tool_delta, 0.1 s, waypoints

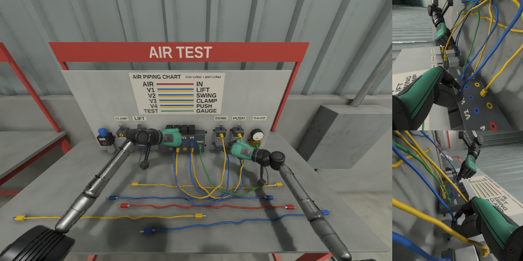R 159 452 501, -31 57 76, -88 -47 -1, 1, tips 17 35 124, 19 58 125, 6 45 63, -10 43 56, -22 42 51. L -96 396 503, 0 64 77, -100 0 0, 2, tips 13 -35 124, 16 -58 126, 6 -45 63, -10 -43 56, -22 -42 51. Base. Head 0 30. Camera 1395, 0 54 84, 100 0 0

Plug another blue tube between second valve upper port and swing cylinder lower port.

R501501507501500500499t501519493i501481492m500499502r500500500l501500500 L503500505500500499499t504480493i504522491m500501500r500501500l501501500 B501500500 E501500
